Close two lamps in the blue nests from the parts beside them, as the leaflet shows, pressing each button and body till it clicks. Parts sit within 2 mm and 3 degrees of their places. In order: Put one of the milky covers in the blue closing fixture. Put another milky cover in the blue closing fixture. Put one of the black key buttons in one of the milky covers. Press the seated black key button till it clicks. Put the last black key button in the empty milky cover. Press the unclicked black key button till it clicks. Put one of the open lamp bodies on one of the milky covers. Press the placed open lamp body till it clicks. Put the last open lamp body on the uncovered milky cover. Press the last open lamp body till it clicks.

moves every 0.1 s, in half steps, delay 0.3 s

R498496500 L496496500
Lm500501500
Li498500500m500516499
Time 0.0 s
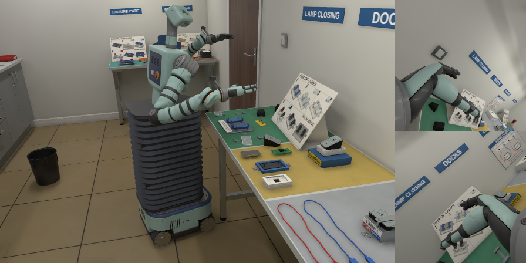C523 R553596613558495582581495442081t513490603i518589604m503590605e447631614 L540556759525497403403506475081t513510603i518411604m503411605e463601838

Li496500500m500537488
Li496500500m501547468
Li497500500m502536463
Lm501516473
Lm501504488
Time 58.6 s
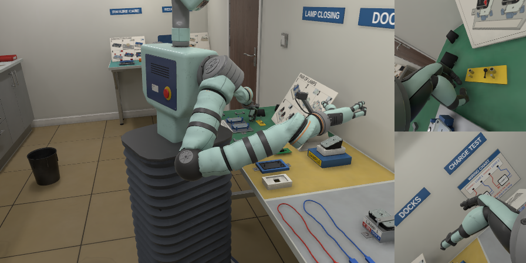C523 R601574465542495591591495458081t513490603i518589604m503590605e493603437 L573663672500600500447500415003t514472591i515449592m506463563e498579653

hold
L498496500
L498490500500498500500
L496484500500496500500
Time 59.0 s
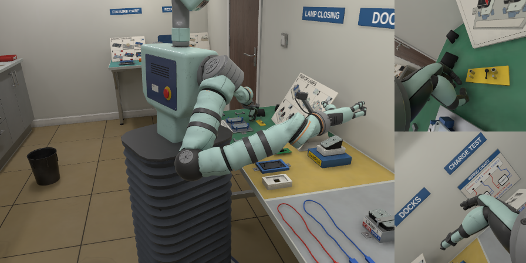C523 R601574465542495591591495458081t513490603i518589604m503590605e493603437 L573663673500600500447500415003t514472591i515449592m506463563e498579653

L490484500500488500500
L484486500500480500500
L482486500500476500500
L482488500500478500500
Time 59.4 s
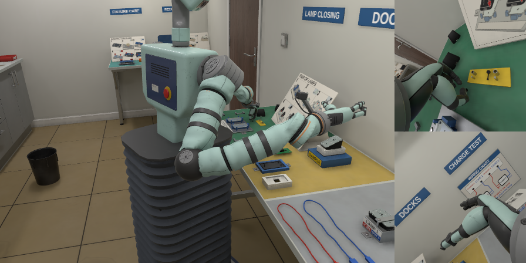C523 R601574465542495591591495458081t513490603i518589604m503590605e493603437 L573661673500600500451500413003t514472591i515449592m506463563e497578654

L488492500500488500500
L496496500500496500500
L498498500
hold
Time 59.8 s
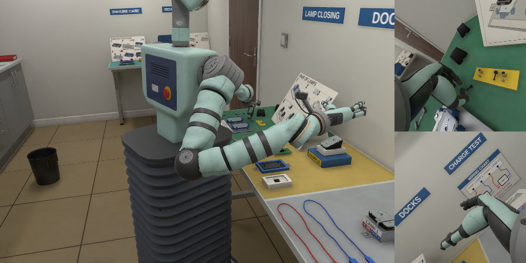C523 R601574465542495591591495458081t513490603i518589604m503590605e493603437 L570659673500600500464500407003t514472591i515449592m506463563e496578654

hold
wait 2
L506502496502510500500
L514508494502518500500
L514512496500516500500
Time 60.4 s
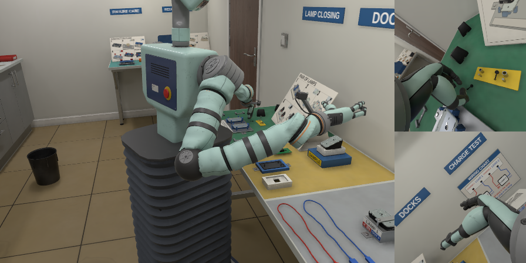C523 R601574465542495591591495458081t513490603i518589604m503590605e493603437 L570660673500600500465500406003t514472591i515449592m506463563e496578654

L508512496500512498500
L502510498
L500508500500502500500
hold
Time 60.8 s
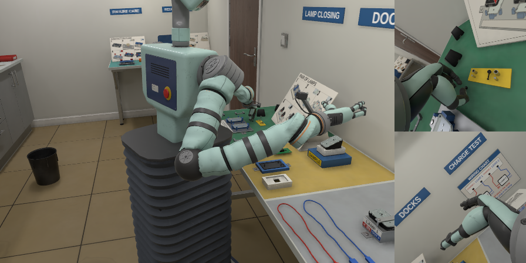C523 R601574465542495591591495458081t513490603i518589604m503590605e493603437 L572662672500600500455500411003t514472591i515449592m506463563e498579653

hold
hold
L500496502
hold
L500496502
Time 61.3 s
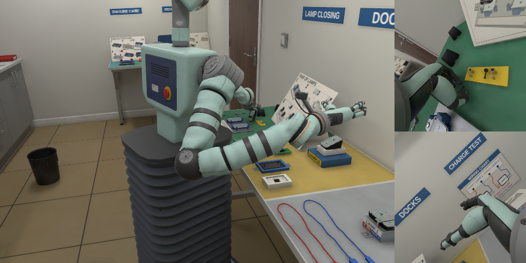C523 R601574465542495591591495458081t513490603i518589604m503590605e493603437 L573664672500600500453500411003t514472591i515449592m506463563e498581652

L500496504
hold
L498494504
L500494504
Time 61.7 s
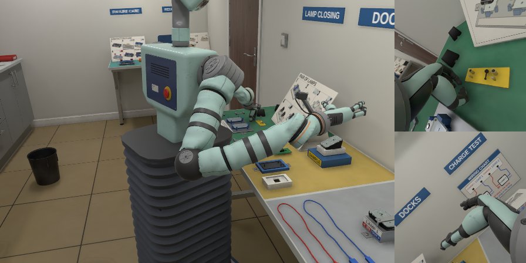C523 R601574465542495591591495458081t513490603i518589604m503590605e493603437 L573664673500600500453500411003t514472591i515449592m506463563e498581652

L500496504
L500496502
L500496502
L500496504
